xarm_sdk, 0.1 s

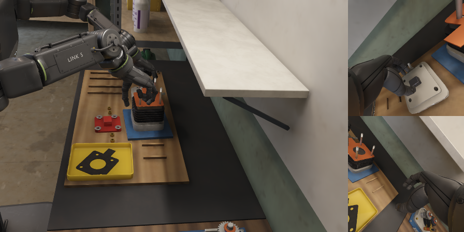R 490 -282 284, 0 0 -100, 98 20 0, 47, tips 13 10 104, 20 68 106, 6 69 105, -8 34 55, -18 33 50. L 594 184 95, 0 0 -100, -100 -1 0, 39, tips 13 -13 105, 20 -65 106, 5 -65 105, -8 -33 56, -18 -32 50. Base. Camera 370 -1063 751, 24 81 -54, 97 -22 10
right.set_servo_cartesian([490.2, -282.3, 283.7, -180.0, 0.1, 101.6])
right.set_gripper_position(491)
right.move_thumb(12.6, 9.5, 104.5)
right.move_index(20.4, 68.3, 105.6)
right.move_middle(5.6, 69.0, 105.5)
right.move_ring(-8.2, 33.9, 55.5)
right.move_little(-18.3, 32.7, 49.9)
left.set_servo_cartesian([593.9, 184.0, 95.4, -180.0, 0.1, -89.7])
left.set_gripper_position(412)
left.move_thumb(12.5, -13.4, 104.6)
left.move_index(19.8, -64.9, 105.6)
left.move_middle(5.2, -65.3, 105.3)
left.move_ring(-8.3, -33.5, 55.8)
left.move_little(-17.6, -32.4, 49.8)
base.move(0.0, 0.0, 0.0)

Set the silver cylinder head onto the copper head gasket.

right.set_servo_cartesian([490.3, -282.0, 283.7, -179.9, 0.0, 101.6])
right.set_gripper_position(496)
right.move_thumb(12.8, 8.8, 104.4)
right.move_index(20.4, 68.8, 105.5)
right.move_ring(-8.2, 34.0, 55.6)
right.move_little(-18.0, 32.8, 49.2)
left.set_servo_cartesian([593.1, 184.8, 71.7, -180.0, 0.2, -91.7])
left.set_gripper_position(244)
left.move_thumb(13.5, -27.4, 101.5)
left.move_index(18.9, -56.9, 103.6)
left.move_middle(5.2, -58.3, 103.3)
left.move_ring(-8.2, -33.5, 53.8)
left.move_little(-17.6, -33.4, 48.8)
base.move(0.0, -0.1, 0.0)
